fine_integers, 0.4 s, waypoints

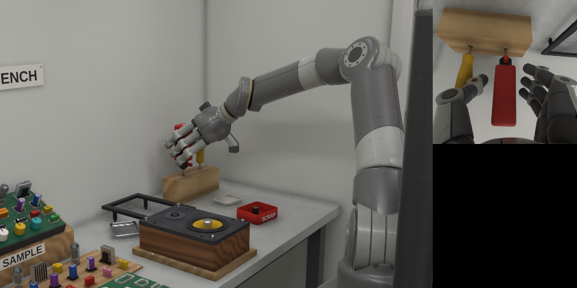R 805 -248 955, 75 14 -64, -18 98 0, 69, tips 0 -48 176, 30 45 178, 0 45 178, -30 45 178. Base. Camera -342 869 1341, 66 -72 -23, -74 -68 1
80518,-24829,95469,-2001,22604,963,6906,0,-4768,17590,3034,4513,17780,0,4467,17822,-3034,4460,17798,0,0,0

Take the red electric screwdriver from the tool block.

80532,-24852,95401,-1998,22607,962,3380,0,-2816,17602,3034,2584,17791,0,2545,17832,-3034,2530,17809,-15,1,6
